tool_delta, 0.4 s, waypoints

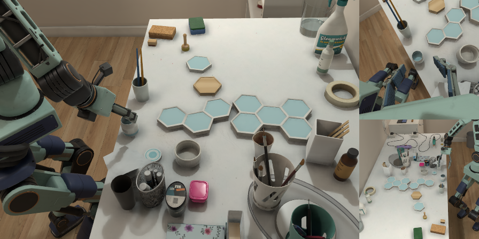R -218 663 654, 19 85 48, 93 0 -36, 90. Camera 800, -4 73 68, 100 6 0

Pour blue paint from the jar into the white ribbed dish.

R488498528500499500500
